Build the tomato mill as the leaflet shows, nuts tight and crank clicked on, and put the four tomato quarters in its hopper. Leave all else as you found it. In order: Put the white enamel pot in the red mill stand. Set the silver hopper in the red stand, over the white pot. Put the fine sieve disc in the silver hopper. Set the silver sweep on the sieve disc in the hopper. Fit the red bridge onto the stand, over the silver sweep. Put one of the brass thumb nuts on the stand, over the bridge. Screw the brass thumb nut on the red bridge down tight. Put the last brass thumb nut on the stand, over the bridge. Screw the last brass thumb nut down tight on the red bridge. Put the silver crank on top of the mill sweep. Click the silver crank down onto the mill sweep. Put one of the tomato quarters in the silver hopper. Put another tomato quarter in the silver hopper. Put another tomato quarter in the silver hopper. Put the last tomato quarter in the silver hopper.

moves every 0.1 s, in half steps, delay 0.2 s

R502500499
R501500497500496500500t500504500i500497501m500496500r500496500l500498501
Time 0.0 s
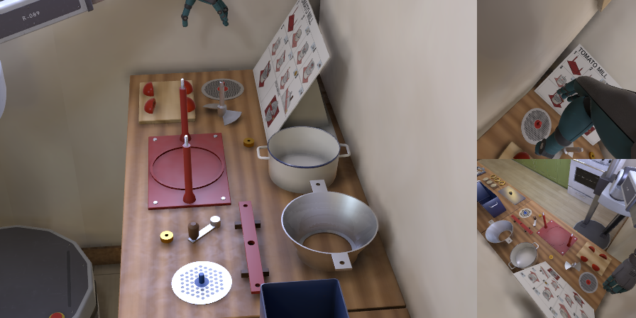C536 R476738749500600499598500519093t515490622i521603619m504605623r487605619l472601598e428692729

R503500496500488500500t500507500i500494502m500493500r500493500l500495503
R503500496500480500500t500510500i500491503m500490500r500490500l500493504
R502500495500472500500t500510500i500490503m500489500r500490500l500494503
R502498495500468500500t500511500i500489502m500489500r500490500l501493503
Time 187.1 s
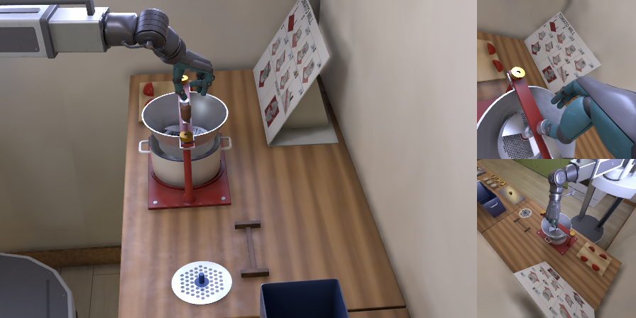C536 R472735642498600498580503560035t515523622i524573623m506573623r491531578l481532570e430686626

R492496493
R478494487t500497501
R471500483501500497500
R474510484t500509498i500496500m500497500
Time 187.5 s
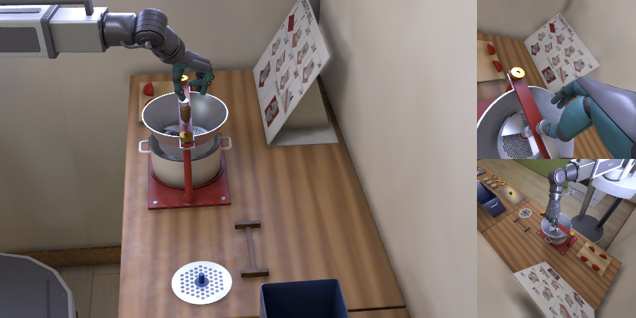C536 R471734641499600499580501560038t515519624i524573623m506573623r491531578l481532570e428685625

R486522489t500514498i500493500m500494500
R498528496i500493500
R503520501t500507499i500492500m500494500
Rt500506499i500493499m500494500
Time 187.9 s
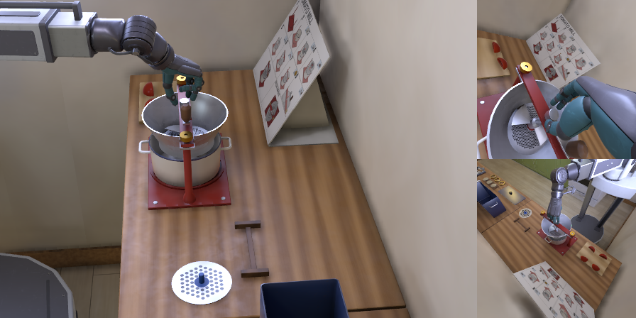C536 R467737639500600500580500560025t515528623i524568623m506569623r491531578l481532570e422687623

Ri500494499m500494500
R502500499t500500499i500495499m500499499
Rt500503499i500499500m500497499
Rt500509497i499498500m500494498r500500498l501500499
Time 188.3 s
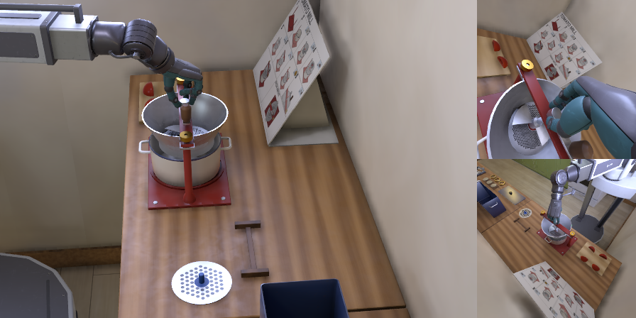C536 R467739639500600499580500560016t515531623i524560622m506565624r491531578l481532570e422689623

Rt501514495i499496499m500492497r500499496l502499496
Rt501511496i499496499m500493497
Rr500499496l502499496
Rr500499496l502500496
Rr500499496l501500496
Rt500511497i499496499r500499496l501499496
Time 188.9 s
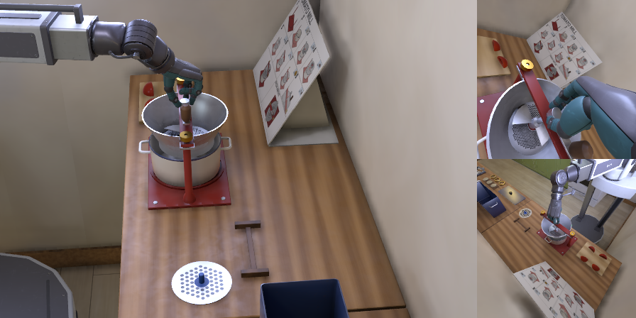C536 R467739639500600499580500560014t516533622i524560622m507564623r492530575l483531566e422689623

Rr500499496l501499496
Rr500499496
Rr500499496l500500498
R502496499r500499496
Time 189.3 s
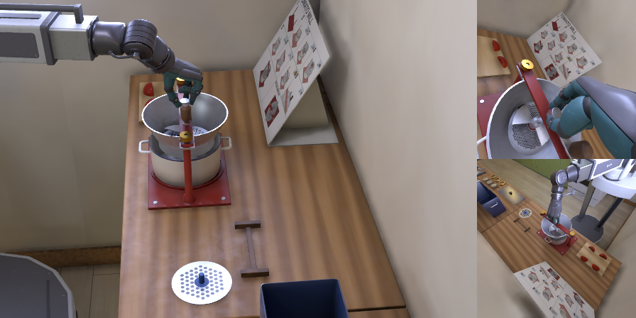C536 R467739639500600499580500560014t516533622i524560622m507564623r492529570l484530561e422689623

R502492499
Rt500511496r500500497l500501499
hold
Rt500512495i499495498m499492497r500500497
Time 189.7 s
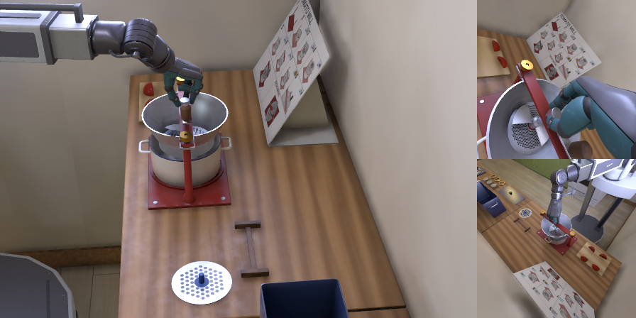C536 R467738639500600499580501560014t516533622i524560622m507564623r492528567l483530558e422688623

Rt501514495i499494499m499491497r500501498
Rt500510497i499495499m500493498
R500502500t500503499i500498500m500498499r499500500
R500506500t500499500i500501500m501500500r500499501
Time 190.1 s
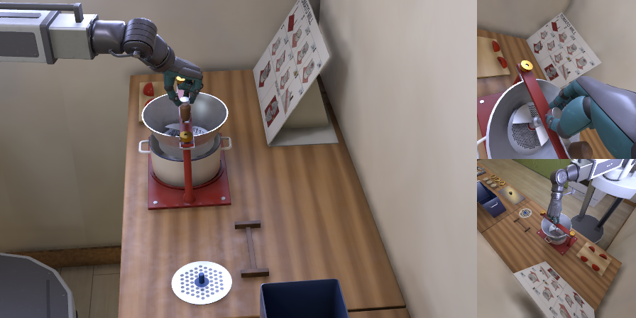C536 R467738639500600499580500560014t516533622i524560622m506564623r492528565l483531557e422688623

Rm500501500
Rt500499500i500502500m500501500
R502500499m500501500
Rt500497500i500503500m500503500
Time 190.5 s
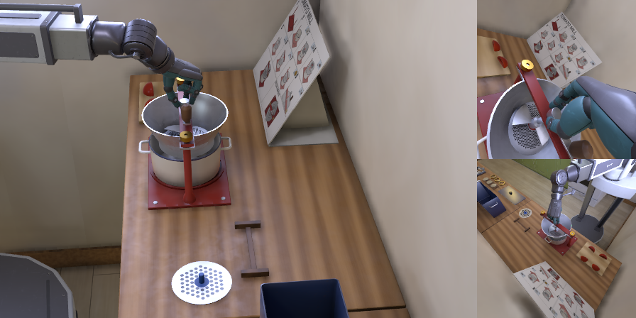C536 R467739639500600499580500560017t516531622i524561623m507566624r492528566l483531557e422689623

Rt500493500i500507500m500506499r500501503l500500504
Rt500492500i500510500m500507499r499502505l500499506
Rm500504500r500501505l499501509
Ri500505500r499502506l499501506
R502496499r499502505l500501504
